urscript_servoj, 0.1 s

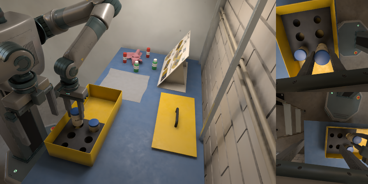R joints 112 57 -90 128 -69 97 -108, 445 -275 254, 0 0 -100, 0 100 0, 128. L joints 116 0 -115 114 107 -58 18, 429 -79 108, 0 0 -100, -100 -8 0, 47. Torso joints 646. Base. Camera 861 -576 765, -21 75 -63, 94 32 6
servoj([1.9606, 0.9944, -1.5652, 2.2336, -1.1982, 1.6978, -1.8771]) # right
rq_move(0) # right
servoj([2.0307, 0.0071, -2.0122, 1.9947, 1.8659, -1.0115, 0.3091]) # left
rq_move(161) # left
set_torso([0.646])
set_base([0.000, 0.000, 0.0000])

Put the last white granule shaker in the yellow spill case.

servoj([2.0008, -0.0055, -2.0392, 1.9920, 1.8254, -0.9903, 0.3284]) # left
rq_move(170) # left
set_base([0.000, 0.000, -0.0004])
